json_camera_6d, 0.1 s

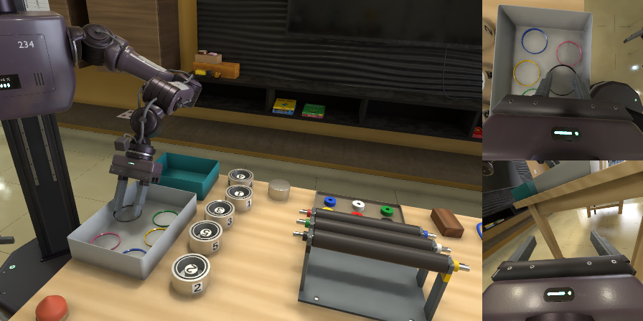R -591 245 830, 97 0 23, 18 63 -76, 110. L -269 113 799, -21 98 -6, -94 -18 28, 41. Camera 1283, 4 -89 -46
{"right": {"position": [-0.591, 0.245, 0.830], "rotation": [0.145, -0.777, -0.613, 0.178, 0.630, -0.756], "gripper": 0.110}, "left": {"position": [-0.269, 0.113, 0.799], "rotation": [-0.265, -0.115, -0.957, -0.941, -0.184, 0.283], "gripper": 0.041}}

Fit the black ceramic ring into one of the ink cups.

{"right": {"position": [-0.591, 0.245, 0.830], "rotation": [0.145, -0.777, -0.612, 0.178, 0.629, -0.757], "gripper": 0.110}, "left": {"position": [-0.244, 0.102, 0.768], "rotation": [-0.209, -0.104, -0.972, -0.962, -0.155, 0.223], "gripper": 0.043}}
